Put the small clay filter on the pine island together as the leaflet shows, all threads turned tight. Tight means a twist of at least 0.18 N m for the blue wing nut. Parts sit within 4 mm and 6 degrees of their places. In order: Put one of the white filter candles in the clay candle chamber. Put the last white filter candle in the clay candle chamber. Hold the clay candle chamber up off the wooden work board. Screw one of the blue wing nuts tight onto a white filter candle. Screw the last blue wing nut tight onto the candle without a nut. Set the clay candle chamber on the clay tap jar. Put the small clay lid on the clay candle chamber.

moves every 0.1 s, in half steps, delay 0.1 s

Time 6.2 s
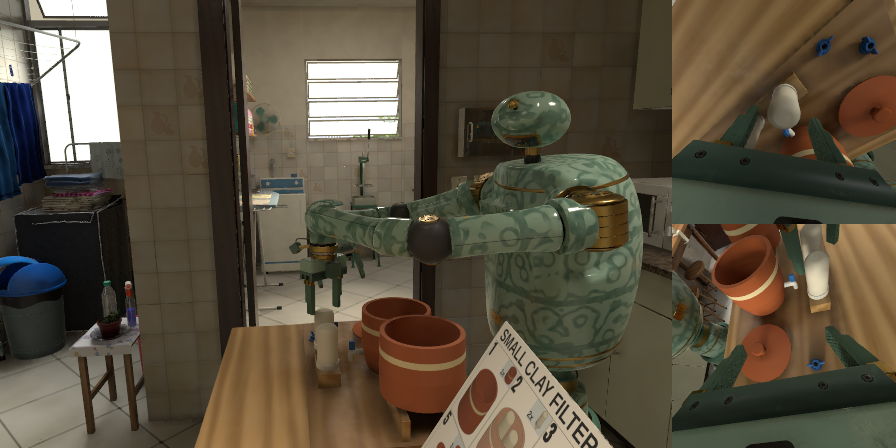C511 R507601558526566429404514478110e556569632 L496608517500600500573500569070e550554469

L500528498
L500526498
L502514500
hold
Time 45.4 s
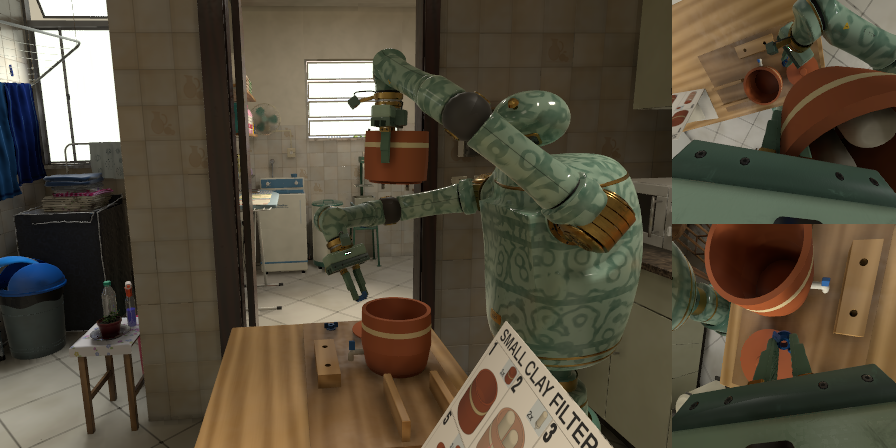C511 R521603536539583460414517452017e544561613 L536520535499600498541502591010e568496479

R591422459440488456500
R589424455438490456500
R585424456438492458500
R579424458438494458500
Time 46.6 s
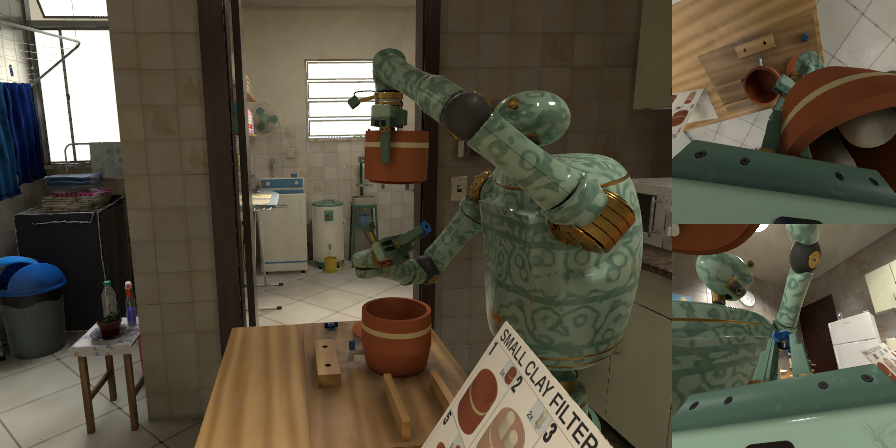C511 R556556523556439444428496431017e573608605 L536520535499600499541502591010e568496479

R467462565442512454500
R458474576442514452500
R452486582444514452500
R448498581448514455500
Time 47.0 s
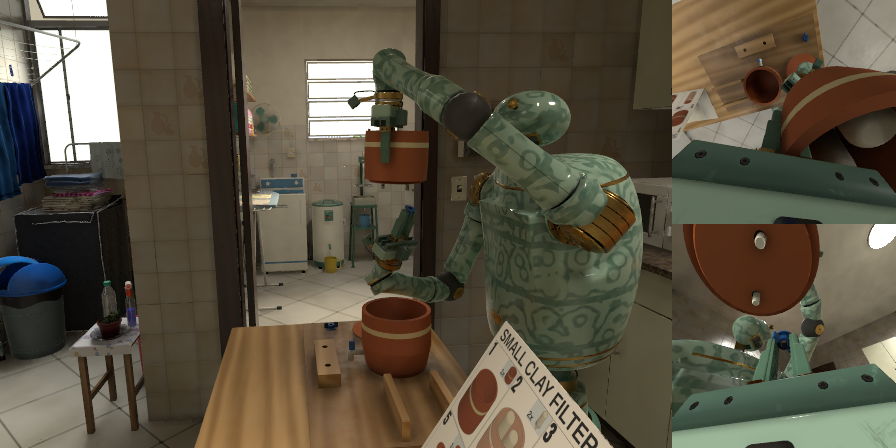C511 R548549539526407474420494441017e589618595 L536520535499600499541502591010e568496479

R455506568459512464500
R469510549473508473500
R485506527485504484500
R497502508
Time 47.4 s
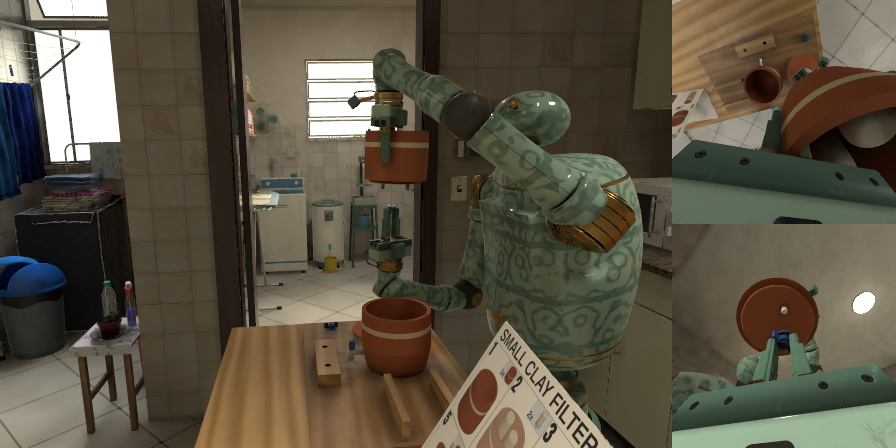C511 R539550552501400499415500448017e601622586 L536520535499600499541502591010e568496479

hold
hold
hold
R496488504500500502500
R489476509500500504500
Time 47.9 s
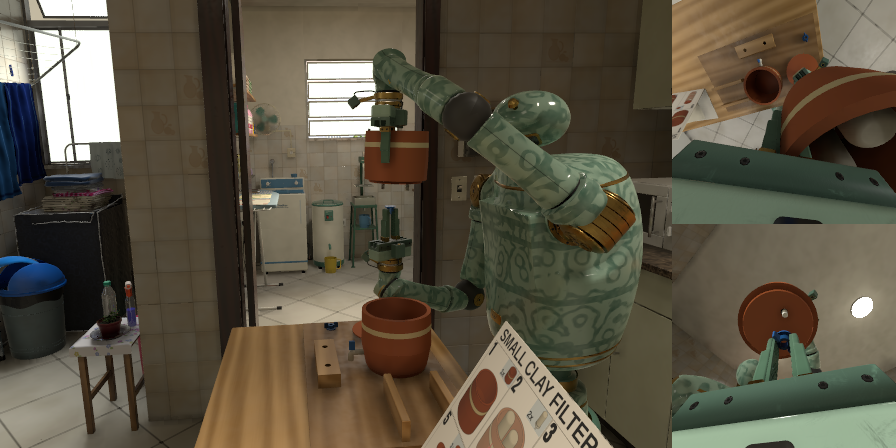C511 R539550552500400500415500448017e602622585 L536520535499600499541502591010e568496479

R485468513500500504500
R485464513500500504500
R489464509500500504500
R495470506
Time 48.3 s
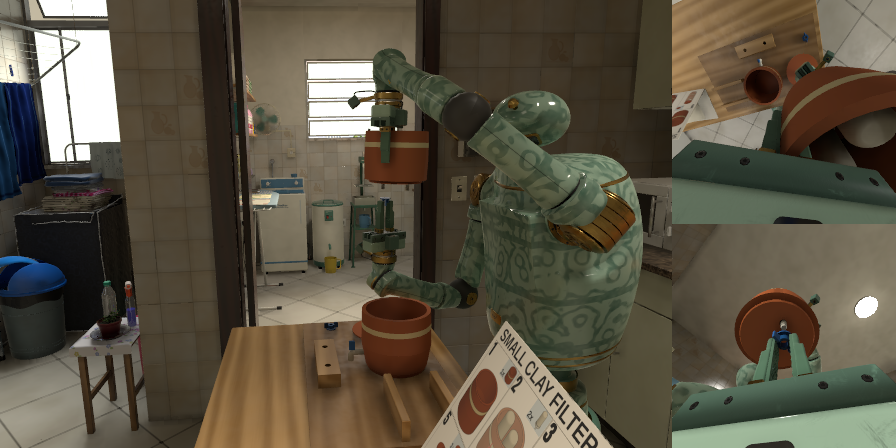C511 R536544555503400500415497448017e596621585 L536520535499600498541502591010e568496479

R500482504
hold
hold
hold
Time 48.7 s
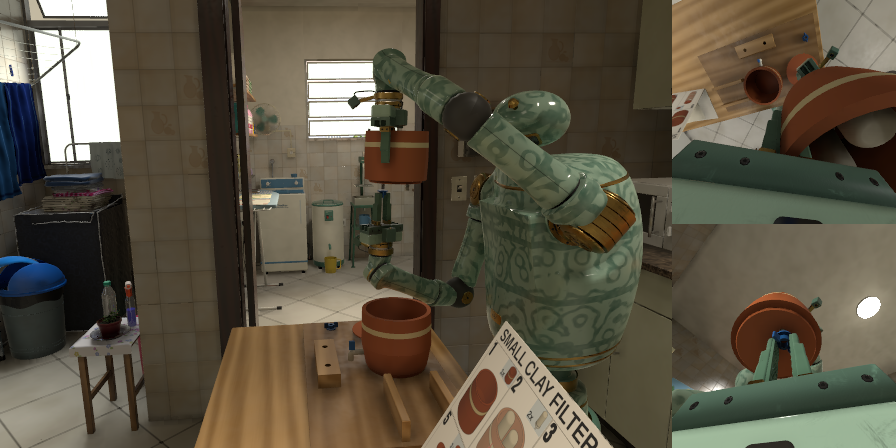C511 R535540556504400500415496448017e594620585 L536520535499600499541502591010e568496479

R504498498500500502500
R506496499
R504492498
R504492498
R504490500
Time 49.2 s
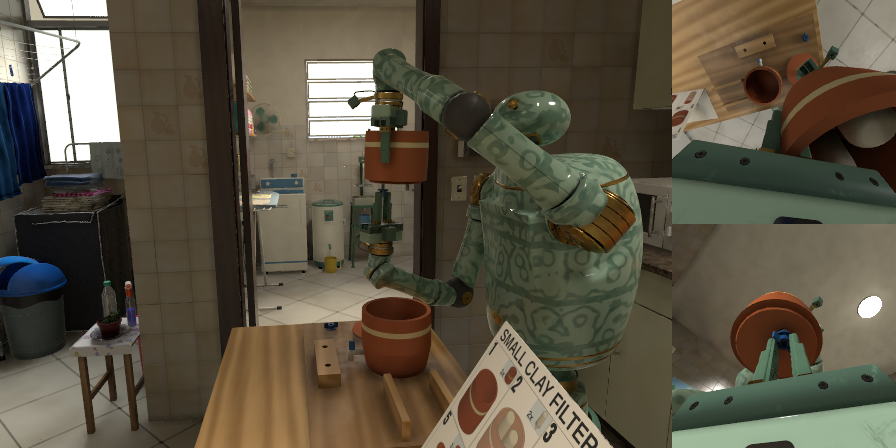C511 R535539556505400500415496448017e594620585 L536520535499600499541502591010e568496479

R504490500
hold
hold
R502496498
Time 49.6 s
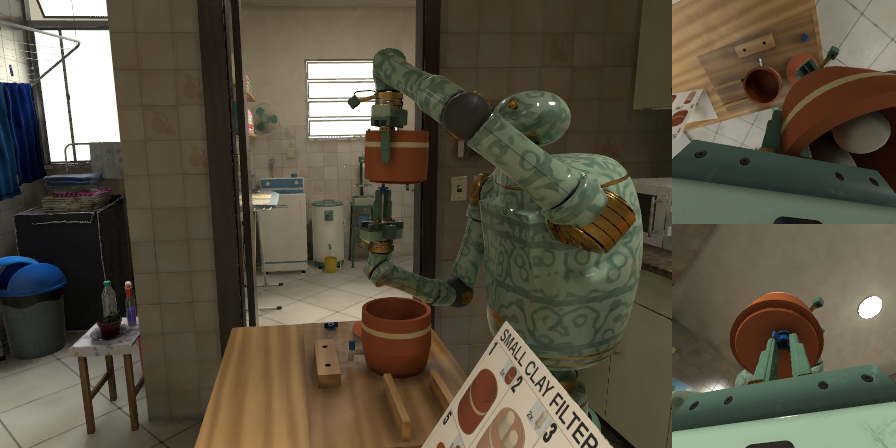C511 R535538556505400500415496448017e593620585 L536519535499600499541502591010e568496479

Re495498508
hold
hold
R504504502
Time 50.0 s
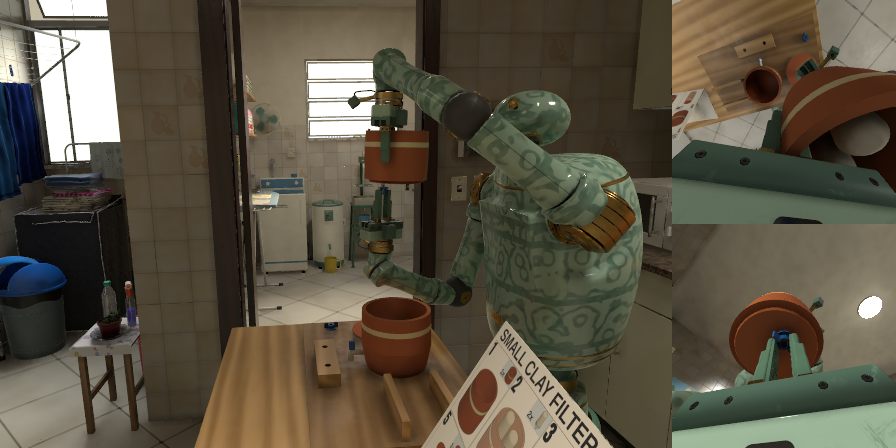C511 R535538556505400500415496448017e593620586 L536519535499600499541502591010e568496479

R502510502
R502508502
hold
hold
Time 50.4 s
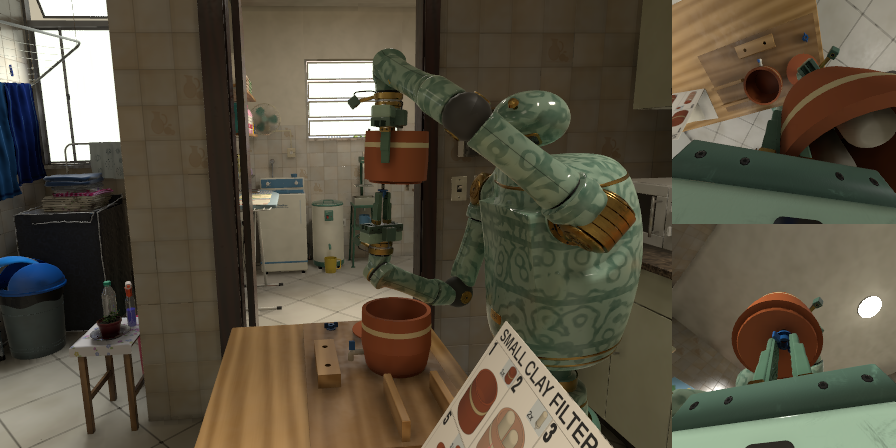C511 R535539556505400500415496448017e593620586 L536520535499600498541502591010e568496479

hold
R502496498
R502492498502500500500
R502490498
R504488500
hold
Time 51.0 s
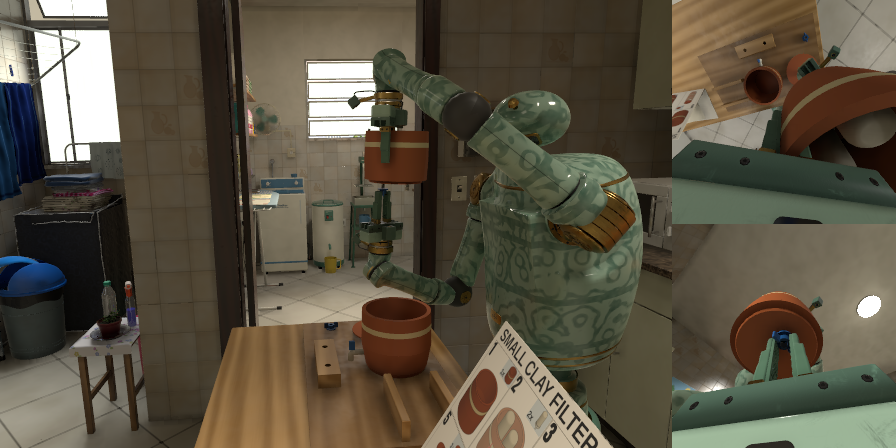C511 R535538556505400499415496448017e593620586 L536520535499600499541502591010e568496479

hold
hold
R504492498
R504486498
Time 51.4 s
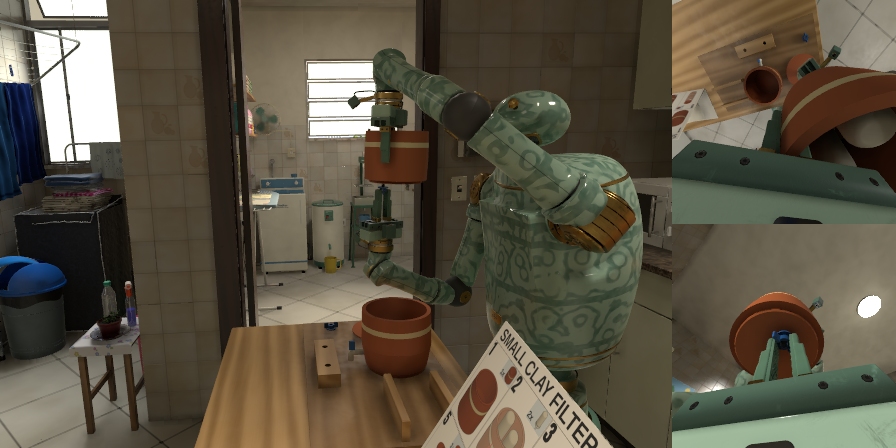C511 R535537556505400499415496448017e593620586 L536520535499600499541502591010e568496479

R504486500
R502490500500492500500
R502494500502454500500
R504498498504412500500
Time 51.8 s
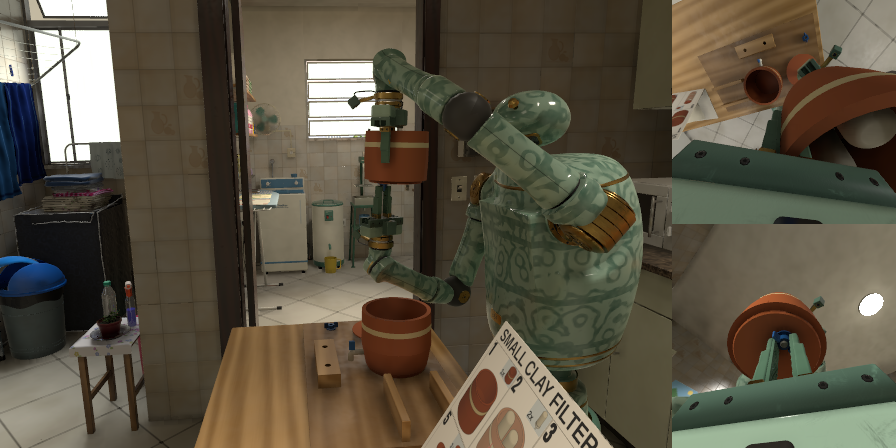C511 R535535556505400500419496441017e592620586 L536520535498600499541502591010e568496479

R504500500504396500500
R502500500506392499500e465478567
R502500500506392499500
R504500500506392501500
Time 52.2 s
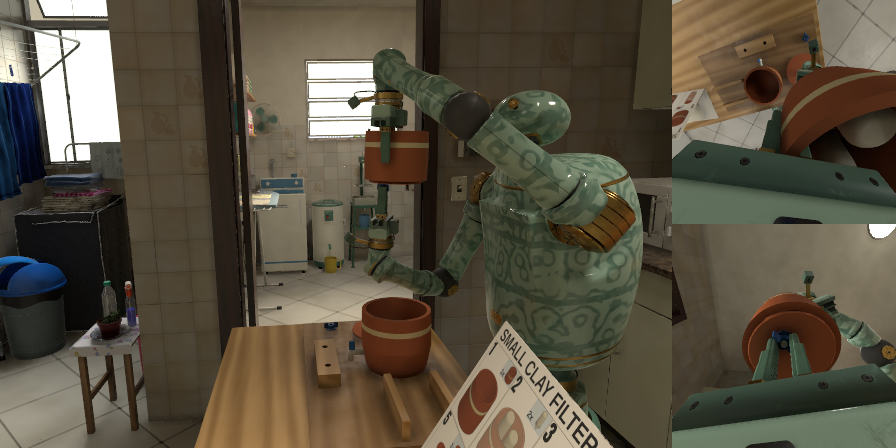C511 R535535556505400500485499401017e586616598 L536520535499600498541502591010e568496479

R504500498506392501500e460466554
R504500498506392501500
R504500500506392501500
R504500498508392501500
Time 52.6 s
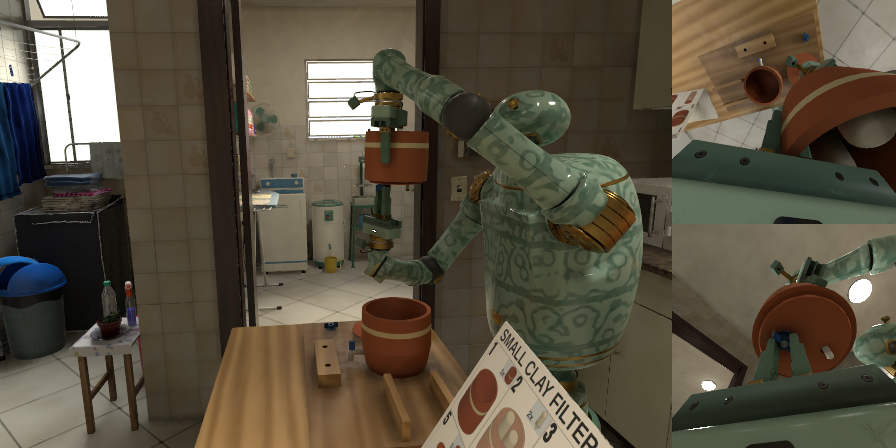C511 R535536556505400500563503423017e577609610 L536520535499600498542502591010e568496479

R504500498508392501500e464456537
R504502498506392501500
R504502500506392501500
R504502500506392501500e466456523
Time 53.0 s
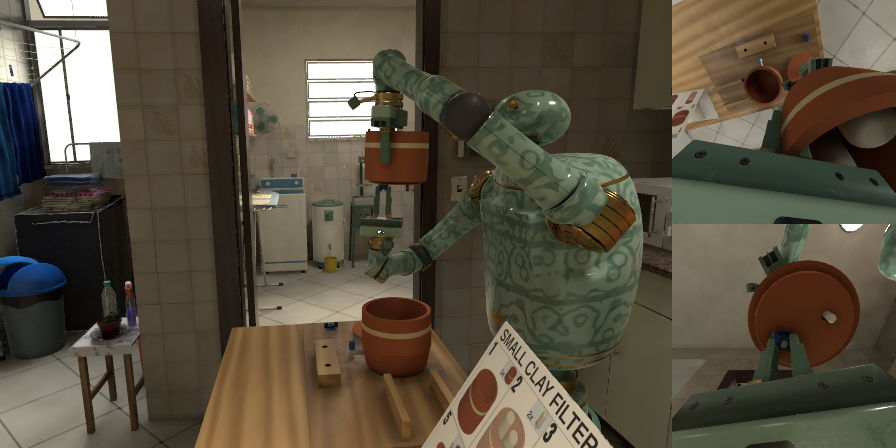C511 R535536556504400500600504495017e570600617 L536520535499600498542503591010e568496479

R504500498506392501500
R502502498506400501500
R504502498504438500500
hold
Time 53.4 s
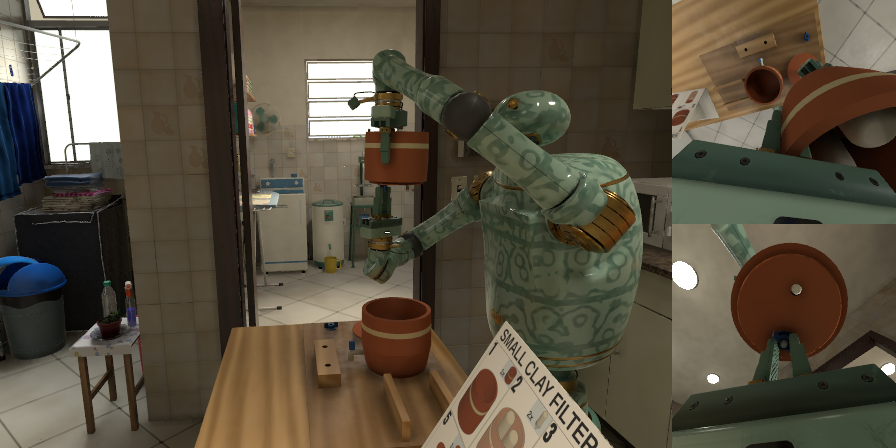C511 R535536556505400500576504565017e563591622 L536520535499600497541503591010e568496479

R504500498502498500500
hold
hold
R504504498
R504506498500494500500
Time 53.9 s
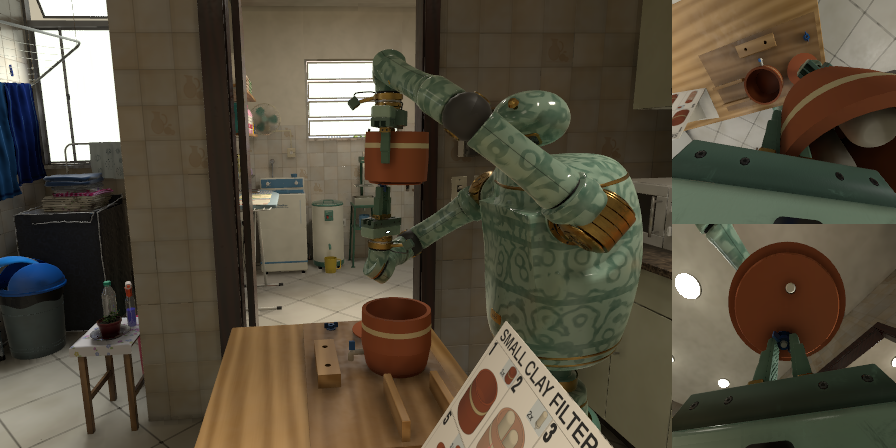C511 R535536556505400500573503568017e563590622 L536520535499600498541503591010e568496479

R504504498502456500500
R504502498506418501500
R504502498506400501500e475460508
R504502498506396499500
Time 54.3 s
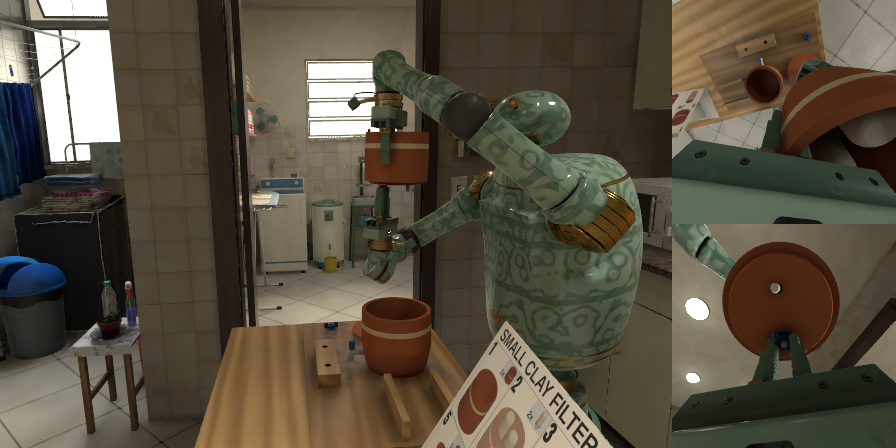C511 R535536556505400500547502588017e561587623 L536520535499600497542503591010e568496479

R504502496506396499500
R504502496506394501500
R504502498506394501500e476458498
R504502498506396501500
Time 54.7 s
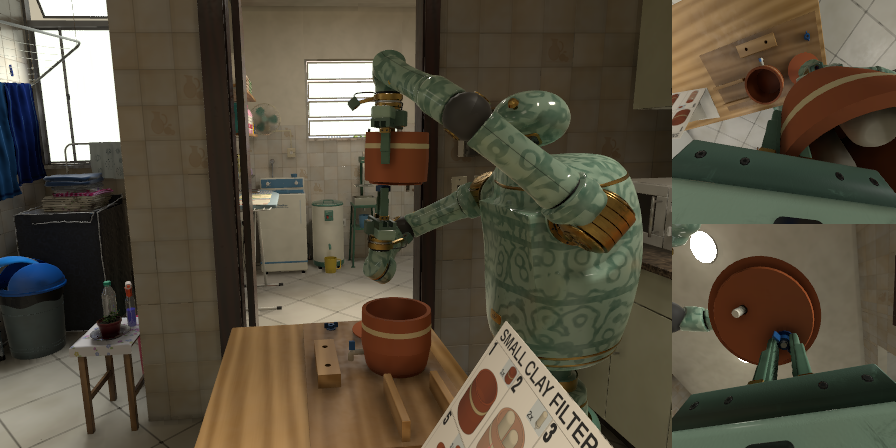C511 R535536556505400500469499595017e555579624 L536520535499600497542503591010e568495479

R504502498506396501500
R504502496506396501500
R506502497506394501500
R506502497506394501500
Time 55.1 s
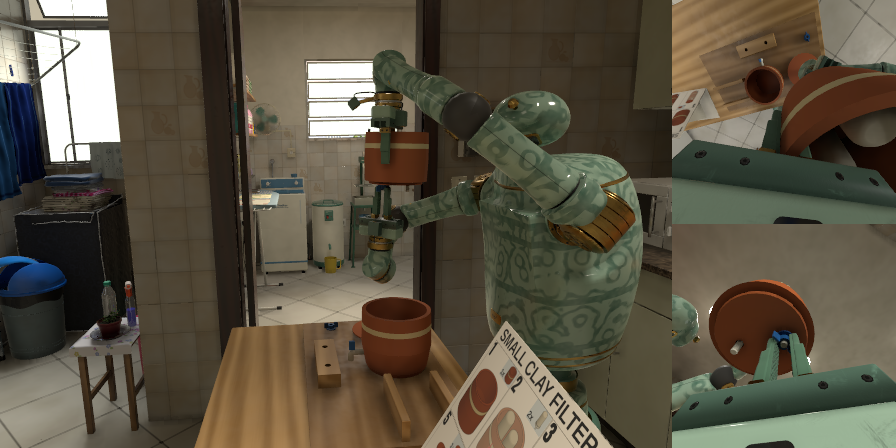C511 R535536556505400500410496544017e551570623 L536520535499600497541503591010e568496479

R504502498506394501500
R504502498506402501500
R504502496504440500500
R504504496502480500500
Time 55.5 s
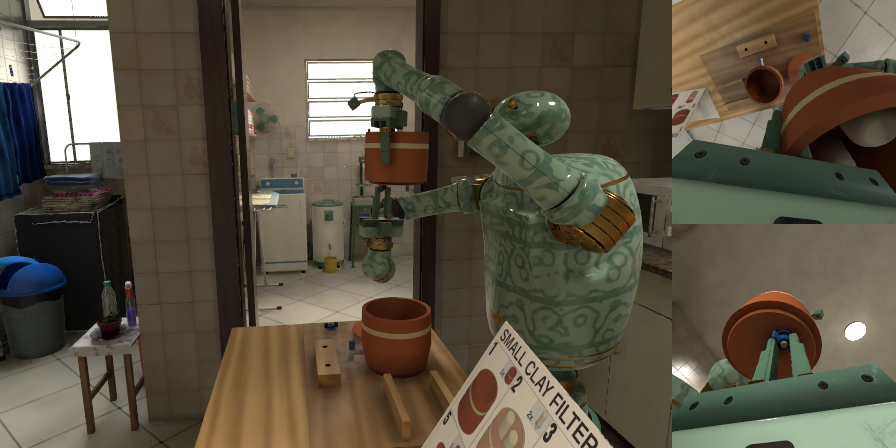C511 R535536556505400500405495468017e548562621 L536520535499600497541503591010e568496479

hold
R506502499
hold
R506492497500500500500
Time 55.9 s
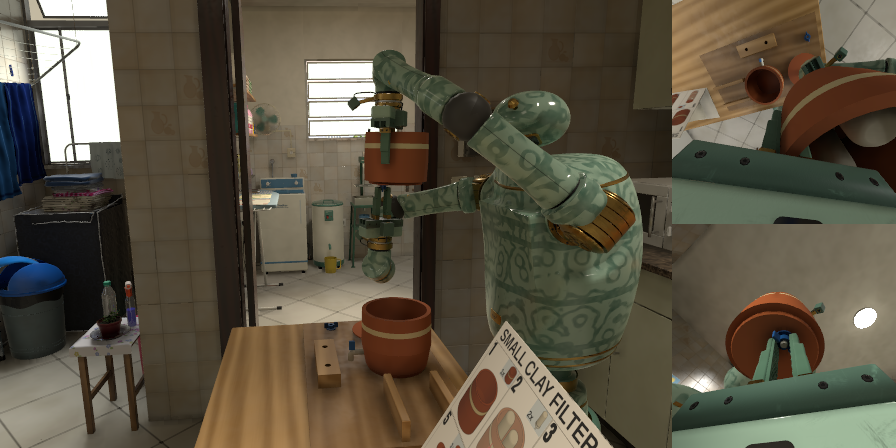C511 R534536556505400500409496460017e547561620 L536520535499600497541503591010e568496479

R506486497500508500500
R506488499498548502500
R506494499494592501500e509522507
R504496498494610501500
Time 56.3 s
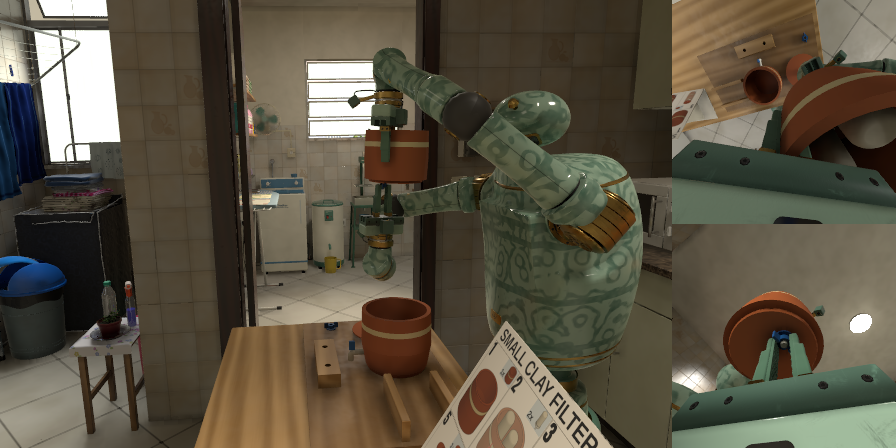C511 R535535556505400499403495474017e548561621 L536519535499600499541501591010e568496479

R504496498494614501500
R502498500494614501500
R502498500494614499500
R504498500494614499500
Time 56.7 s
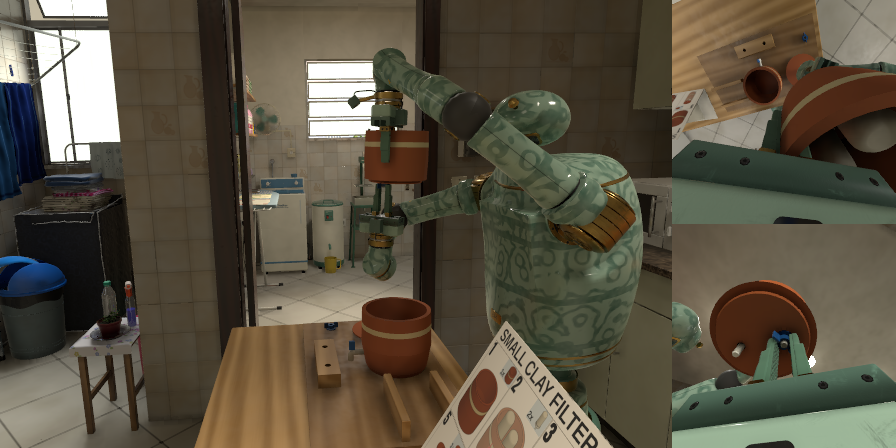C511 R535534556505400500418496557017e551569623 L536519535499600499541502591010e568496479

R504498498496614502500e520538504
R504498498496614502500
R504498500494614501500
R504498500494614501500e522540496
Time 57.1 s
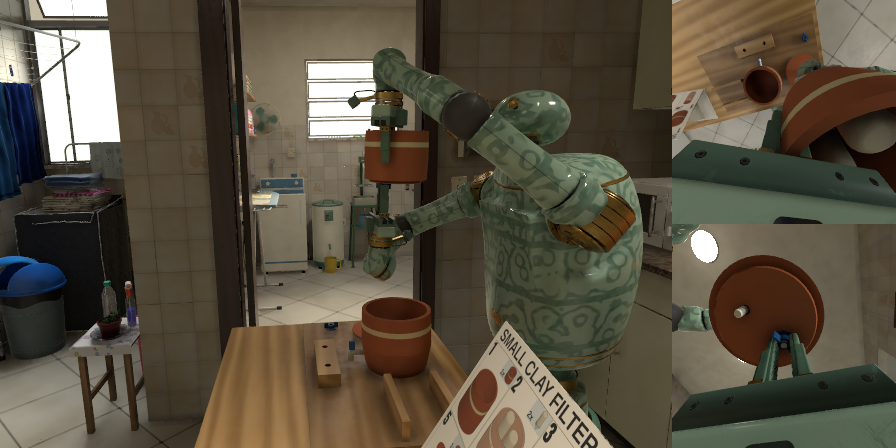C511 R535534556505400500491499600017e556579624 L536519535499600499541502591010e568496479

R502498498494614499500
R502498498494614499500
R504498498496612500500
R504498500496612502500e525540488
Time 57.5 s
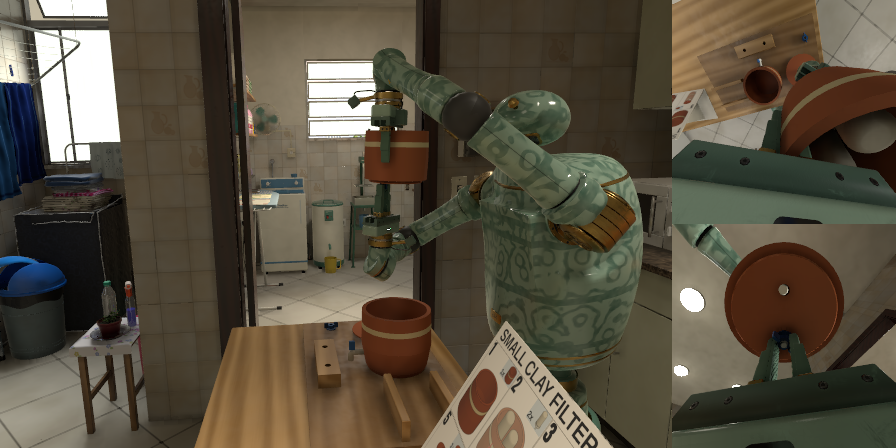C511 R535534556505400500571503570017e562589622 L536519535499600499541502591010e568496479

R504498500494614501500
R502498498494614499500
R502498498494614499500e530540477
R504498498496614502500
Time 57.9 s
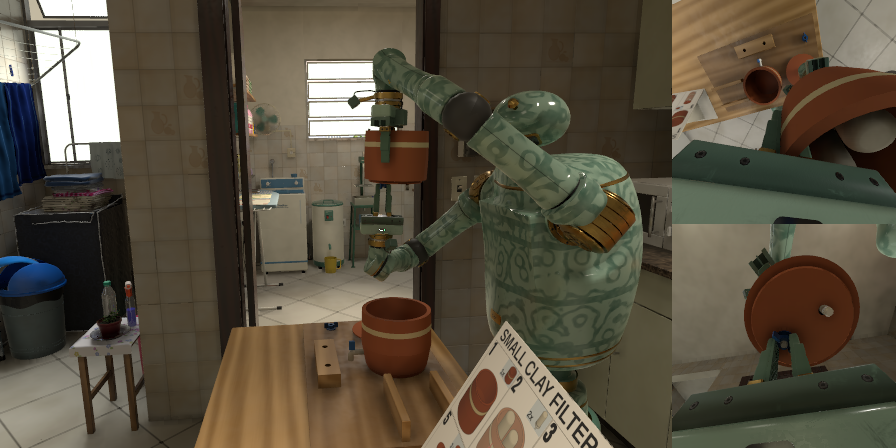C511 R535534556505400500599505491017e568599619 L536519535499600499541502591010e568496479

R504498500496614502500
R502498500494614499500
R502498498494614499500e537540455
R504498498494614501500
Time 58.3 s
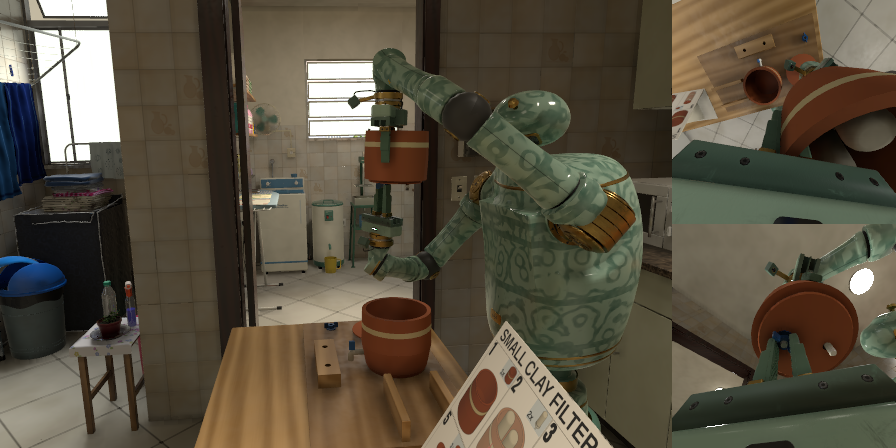C511 R535534556505400499556503417017e576608611 L536519535499600499541502591010e568496479

R504498500494612501500
R502498498494612501500
R502498498494614501500e534526441
R502498498494614499500
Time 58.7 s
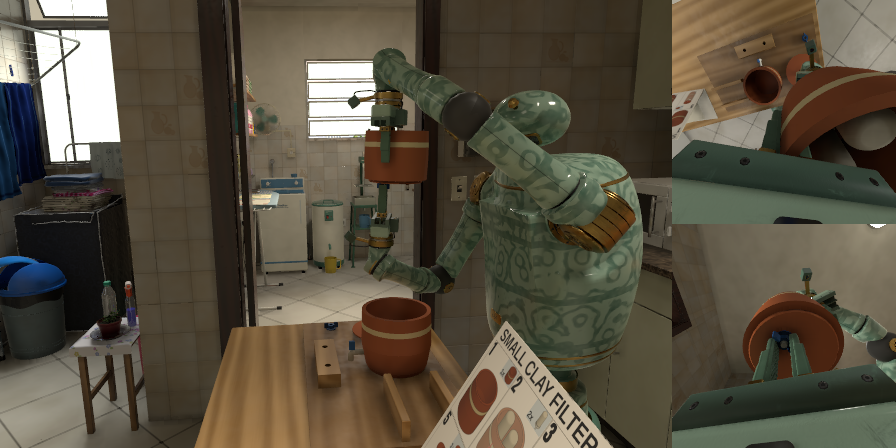C511 R535534556505400500472499404017e584616599 L536519535499600499541502591010e568496479

R502498500496604500500
R502506500498564500500
R504512500498522502500
R502510500
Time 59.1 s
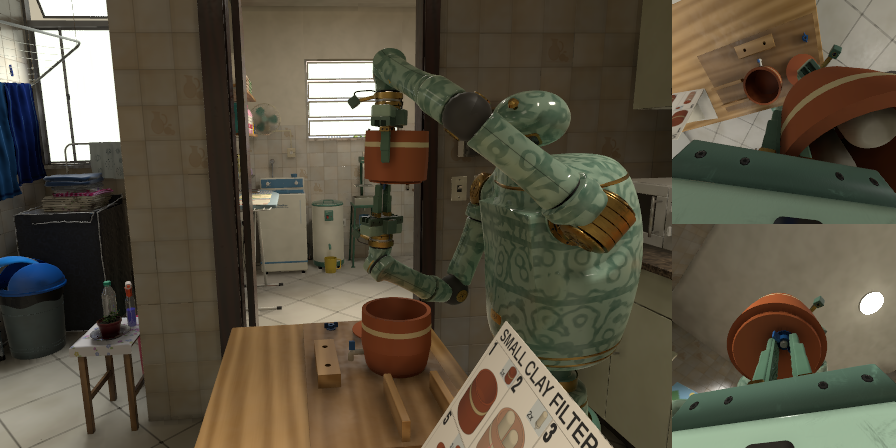C511 R535535556504400499416497446017e591619588 L536519535499600499541502591010e568496479

hold
hold
hold
R504502500502474498500
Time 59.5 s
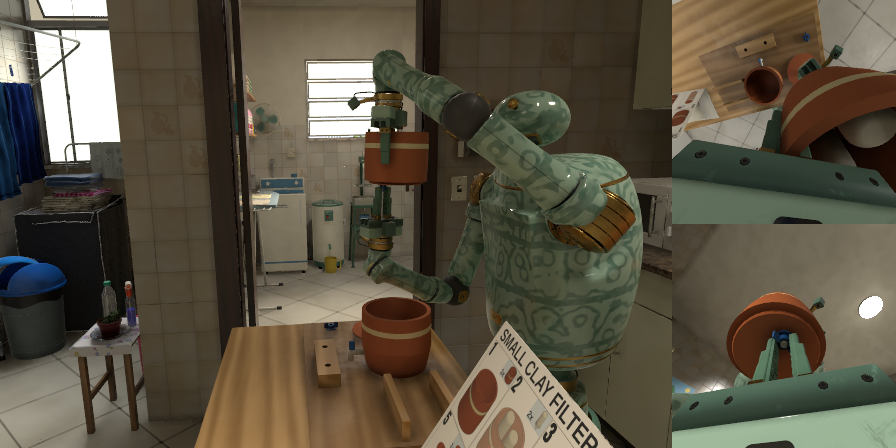C511 R535536556505400500415495448017e591619587 L536520535499600498541503591010e568496479

R504502500504432498500
R502502500504404500500
R502504500506396501500
R502502498506394499500
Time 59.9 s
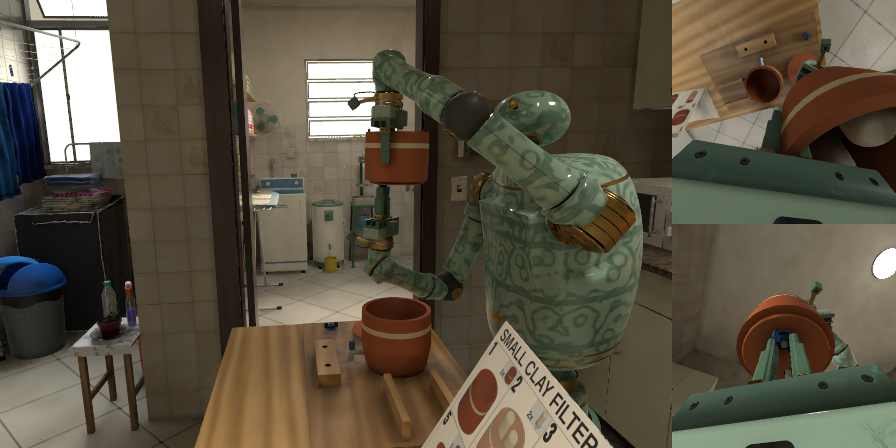C511 R535536556505400501452497412017e588618594 L536520535499600497541503591010e568495479

R504502498506392499500
R504504498506408501500
R502504498506438501500
R502502498504458500500
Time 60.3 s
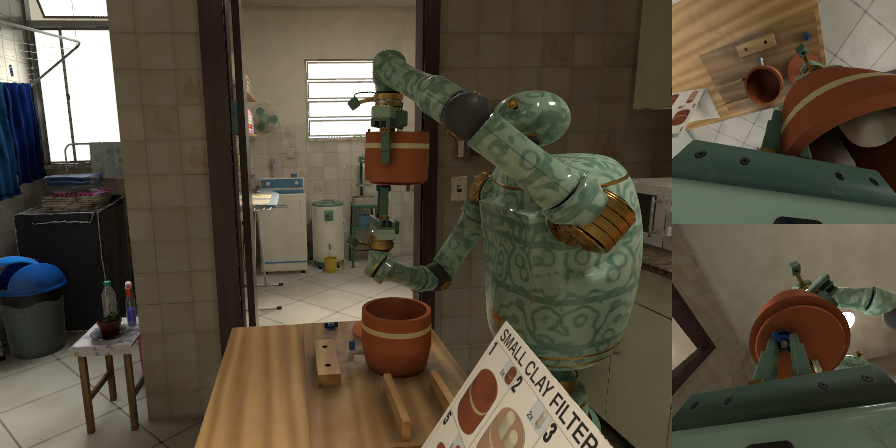C511 R535536556505400501519500402017e582613604 L536520535499600497542503591010e568496479

R502502498504462500500
R502504498504462500500
R502504498504464498500
R502504498504464498500
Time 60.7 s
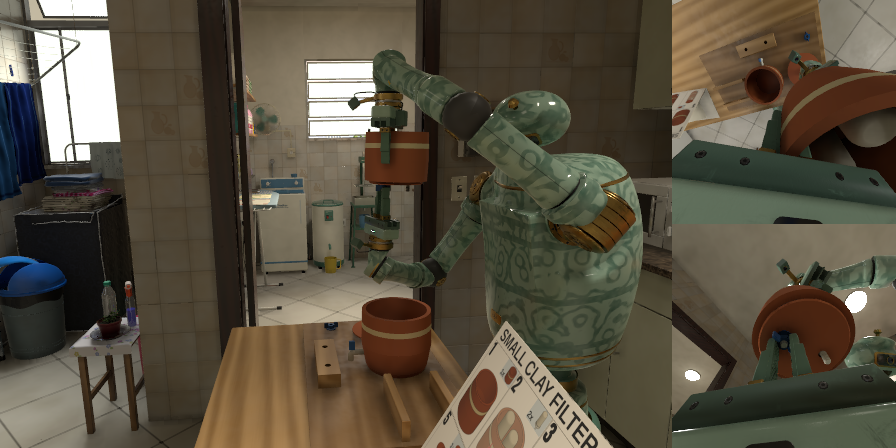C511 R535536556505400501545501411017e579611608 L536520535499600497541503591010e568496479

R504502498504462500500
R504504498504462500500
R502504498504464500500
R502502498504464500500
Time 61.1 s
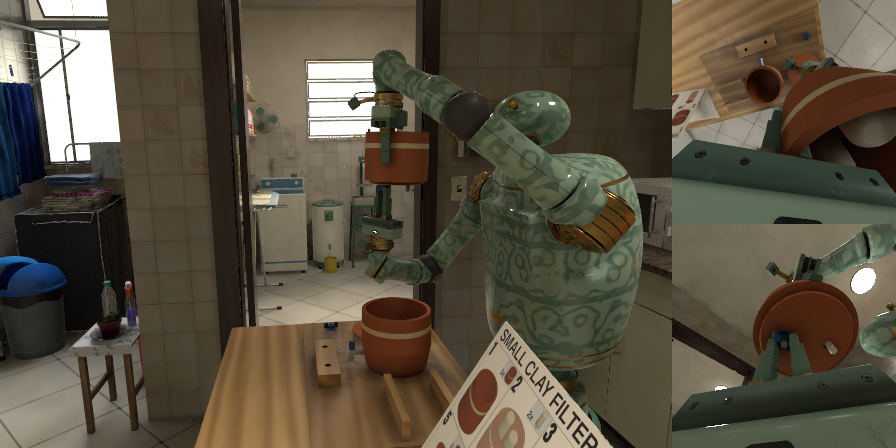C511 R535536556505400501567503426017e577609611 L536520535499600497542503591010e568496479

R502502498504464500500
R504504498504448500500
R502504498506420501500
R502504500506400501500
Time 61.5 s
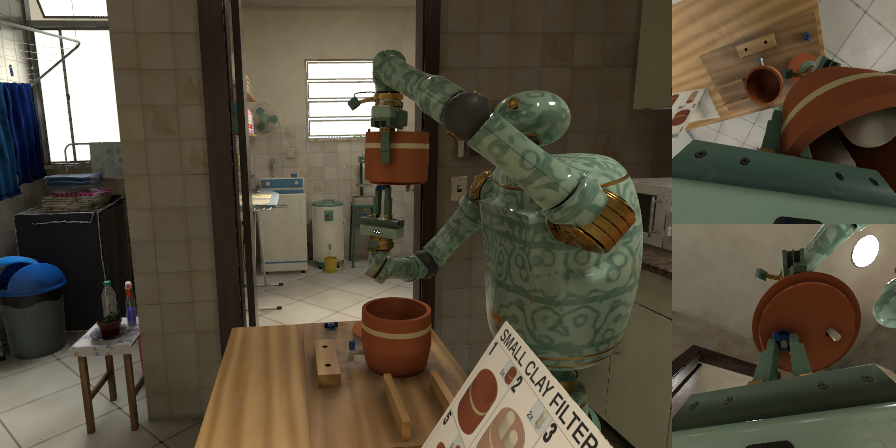C511 R535536556505400501588504454017e574606613 L536520535499600497542503591010e568496479

R502502500508394501500
R502504500508394501500
R502504498506394499500
R502504498506394499500
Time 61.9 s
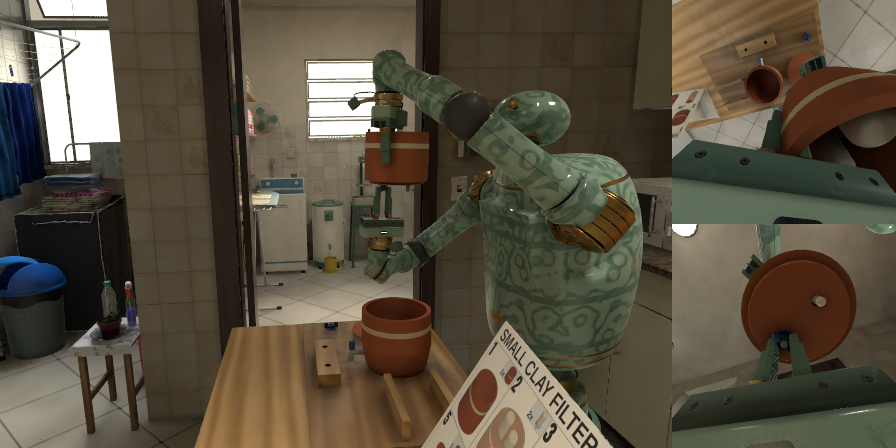C511 R535536556505400501595505529017e567598619 L536520535499600497542503591010e568496479

R502504500508394501500
R502504500508394501500
R502504500506394499500
R502504498506394499500
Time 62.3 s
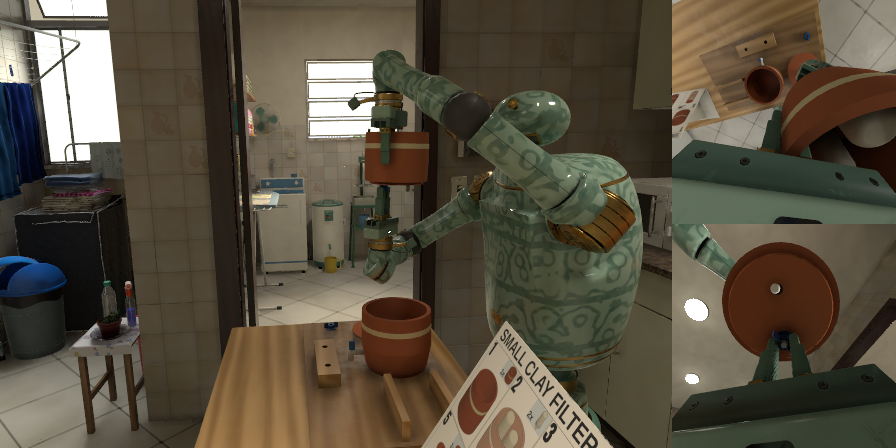C511 R535536556505400501546503589017e562590622 L536520535499600497542503591010e568496479

R502504500508394499500
R502504500508394501500
R502504500506394499500
R502504498508394499500
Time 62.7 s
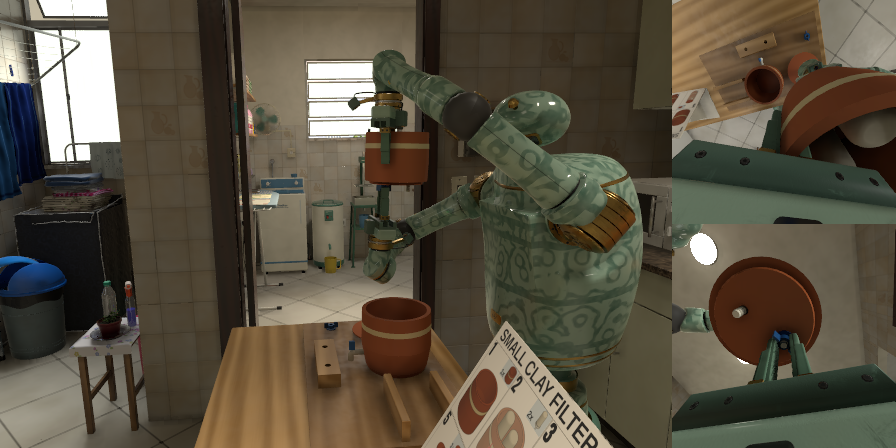C511 R535536556505400501469499595017e557582623 L536520535499600497542503591010e568496479

R502502498508394501500
R502504500506394501500
R502504500508394499500
R502504500508396499500
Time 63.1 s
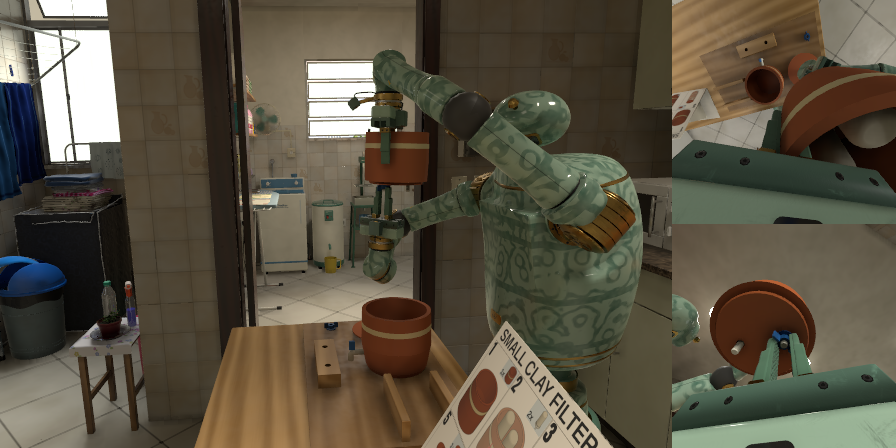C511 R535536556505400501411496545017e553574623 L536520535499600497542503591010e568495479

R502504500506396501500
R500504500506418501500
R500504500504460500500
hold
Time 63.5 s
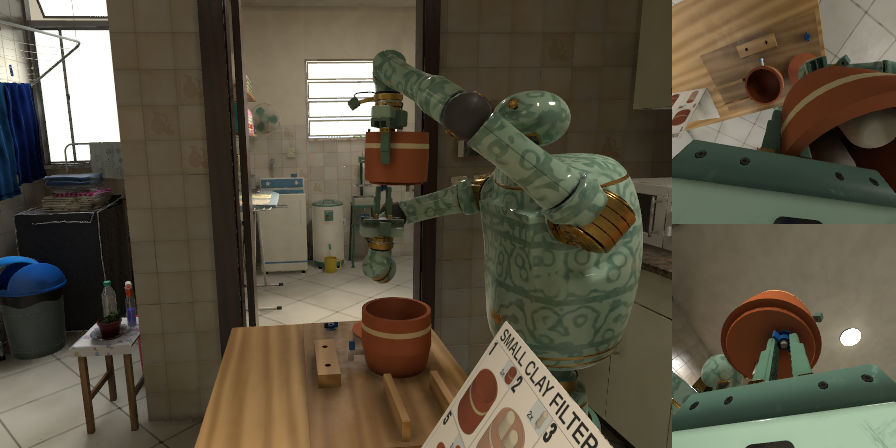C511 R535536556505400500402495482017e549567622 L536520535499600497541503591010e568495479

R502504500
R502504500502498498500
hold
hold
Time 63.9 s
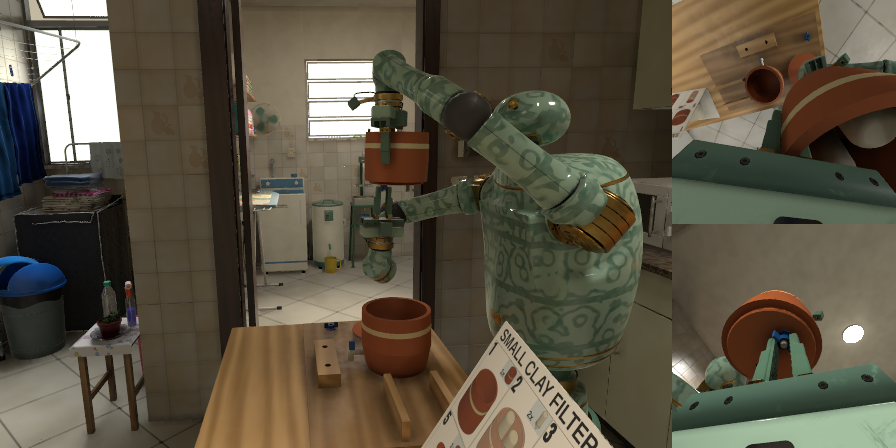C511 R535536556505400500402495480017e549566622 L536520535499600497541503591010e568495479

R502492500500500500500
R502486500500508500500
R502490500498546500500
R502496500496588500500
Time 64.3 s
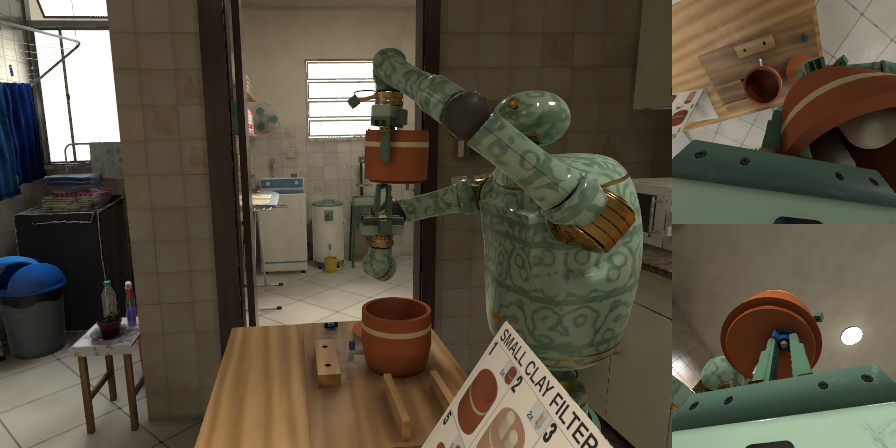C511 R535535556505400500401495488017e549565622 L536519535499600499541501591010e568495479

R502498500496606500500
R502498500496610500500
R504498500496610500500
R504498498494610501500e518536502
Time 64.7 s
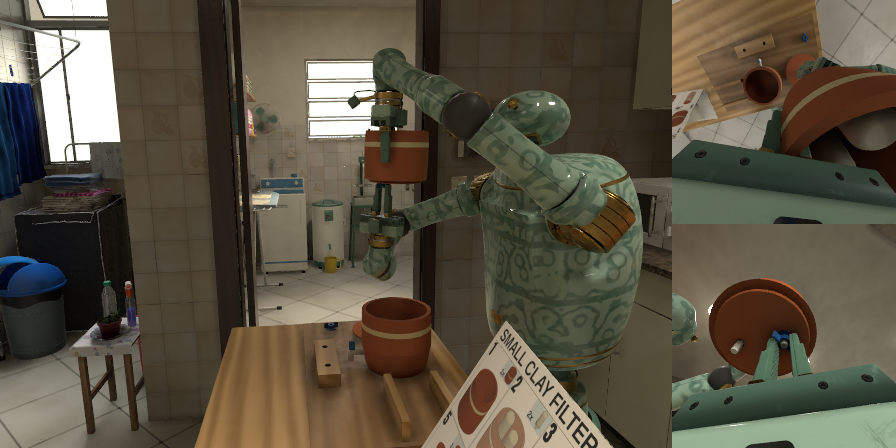C511 R535534556505400500422496563017e553573624 L536519535499600499541502591010e568496479

R502498498494610501500
R502498498496610502500
R504498500496610500500
R504498500494610499500
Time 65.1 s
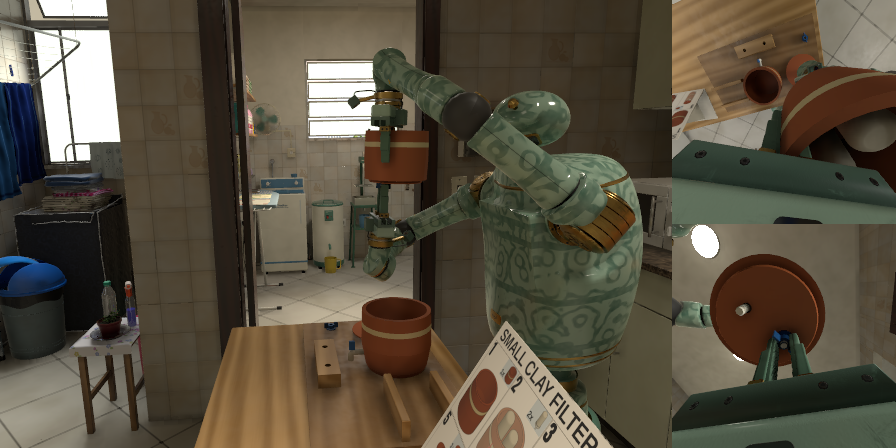C511 R535534556505400499496499600017e557582624 L536519535499600499541502591010e568496479

R502498498494610501500
R502498498496610502500e523536490
R504498500496608500500
R504498500494608499500
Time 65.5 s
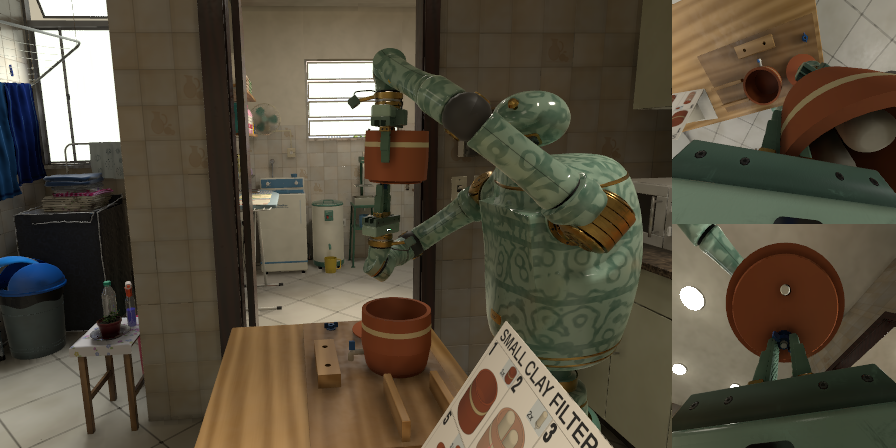C511 R535534556505400500572503569017e563592622 L536519535499600499541502591010e568496479

R504498498496610502500
R502498498496610502500
R502498498494610501500e531538473
R502498500494610499500
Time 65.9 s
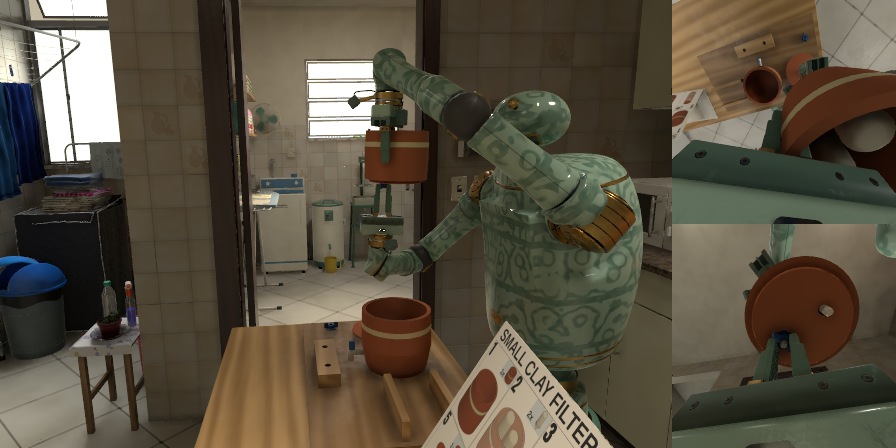C511 R535534556505400500600505492017e570601617 L536519535499600499541502591010e568496479

R504498500494610499500
R504498498496608502500
R502498498496608502500
R502498500494610499500e535534451
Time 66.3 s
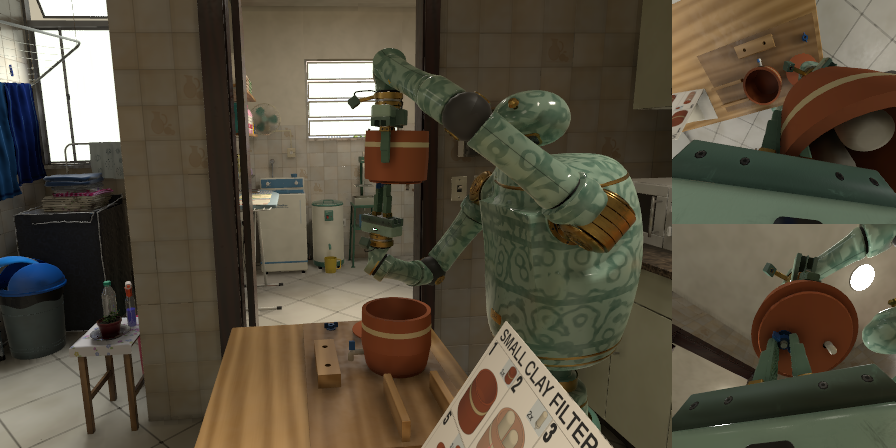C511 R535534556505400499560504420017e578610609 L536519535499600499541502591010e568496479

R502498500494610499500
R504498498494608501500
R504498498494610501500
R502498498496610500500
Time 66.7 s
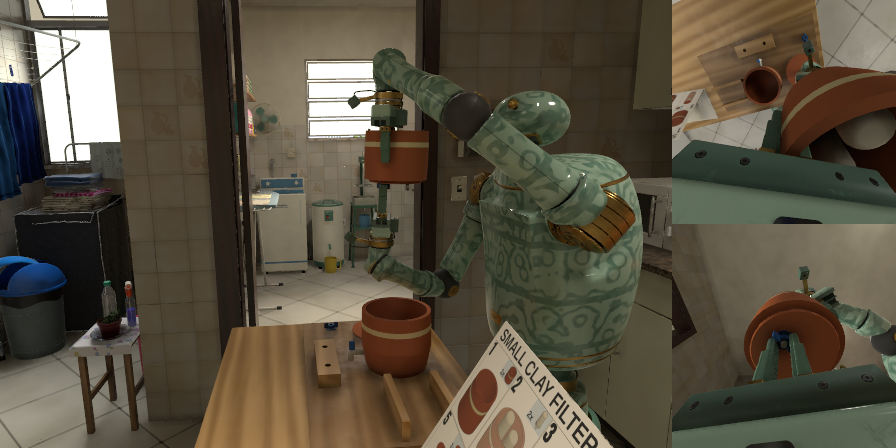C511 R535534556505400500480499402017e586617597 L536519535499600499541502591010e568496479

R502498498496608500500e528510440
R502498500496602502500
R502506500496562502500
R502514498498520500500
